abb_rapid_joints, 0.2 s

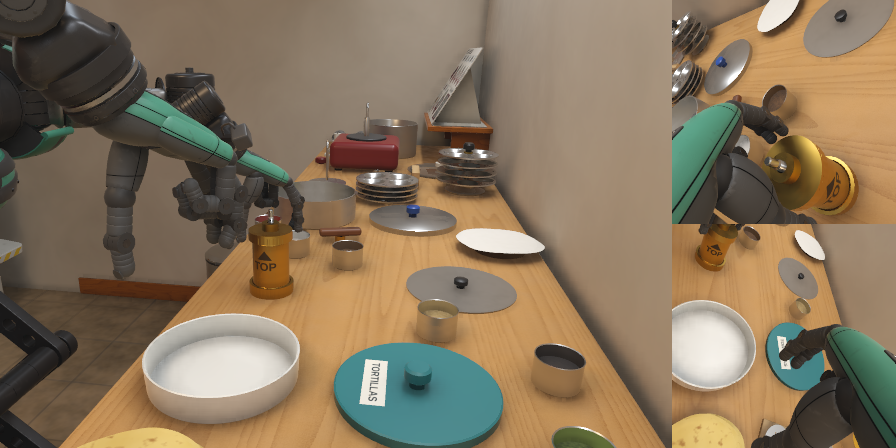R joints 98 63 -69 92 108 -79 -28, 528 -248 224, 0 -1 -100, 52 86 -1, 80, tips 15 -1 124, 24 95 125, 6 95 125, -10 40 66, -21 39 59. L joints 98 38 -88 111 56 -107 109, 511 141 109, 0 2 -100, -73 -69 -1, 84, tips 15 3 124, 23 -96 126, 6 -96 125, -10 -40 66, -21 -39 59. Torso joints 234. Base. Camera 712 -647 384, -11 94 -31, 99 12 2
T_ROB_R: MoveAbsJ [98.2,63.0,-69.5,92.2,108.4,-78.6,-27.8], vmax, fine, tool0;
T_ROB_R: g_MoveTo 80.2;
T_ROB_R: Set_thumb [15.0,-0.6,124.4];
T_ROB_R: Set_index [23.7,94.6,125.3];
T_ROB_R: Set_middle [6.4,94.6,125.2];
T_ROB_R: Set_ring [-10.1,40.3,66.0];
T_ROB_R: Set_little [-21.1,39.3,59.4];
T_ROB_L: MoveAbsJ [97.9,38.5,-88.1,110.6,55.9,-107.3,109.3], vmax, fine, tool0;
T_ROB_L: g_MoveTo 84.1;
T_ROB_L: Set_thumb [14.7,3.1,124.1];
T_ROB_L: Set_index [23.5,-95.9,125.6];
T_ROB_L: Set_middle [6.2,-96.1,125.4];
T_ROB_L: Set_ring [-9.5,-40.2,66.0];
T_ROB_L: Set_little [-20.9,-38.9,59.4];
Set_torso [233.9];
Set_base [0.0,0.0,0.0];

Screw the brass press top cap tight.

T_ROB_R: g_MoveTo 80.4;
T_ROB_R: Set_thumb [14.3,-0.8,124.6];
T_ROB_R: Set_index [23.9,94.9,125.2];
T_ROB_R: Set_ring [-10.1,40.6,65.7];
T_ROB_R: Set_little [-21.2,39.0,59.4];
T_ROB_L: MoveAbsJ [97.9,38.5,-88.1,110.6,56.0,-107.3,109.2], vmax, fine, tool0;
T_ROB_L: g_MoveTo 77.3;
T_ROB_L: Set_thumb [14.7,-2.9,124.1];
T_ROB_L: Set_index [23.5,-91.9,125.6];
T_ROB_L: Set_middle [6.2,-92.1,125.4];
T_ROB_L: Set_ring [-9.6,-40.3,65.4];
T_ROB_L: Set_little [-20.7,-38.8,59.4];
Set_base [0.1,0.1,0.0];
